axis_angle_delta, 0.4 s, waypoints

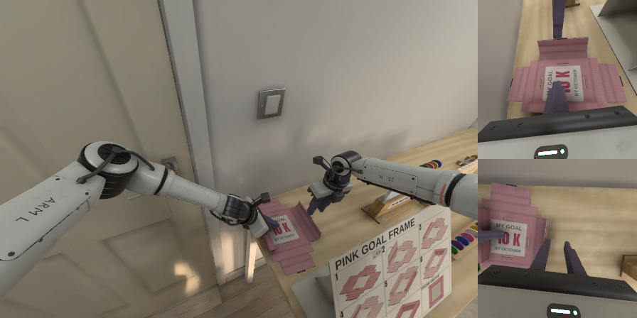R 610 -209 56, 13 4 -99, 42 -91 2, 35. L 542 -57 19, 36 -56 -74, -85 -53 0, 0. Base. Camera 154 15 610, 79 13 -60, 17 -99 0

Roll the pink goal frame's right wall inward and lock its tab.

right position: -1.7 3.8 -3.2; rotation: 0.91 0.40 0.00 11.1
left position: -0.2 0.1 -1.2; rotation: 0.69 0.70 0.20 1.1; gripper: 0.0
base: 0.0 0.0 0.0
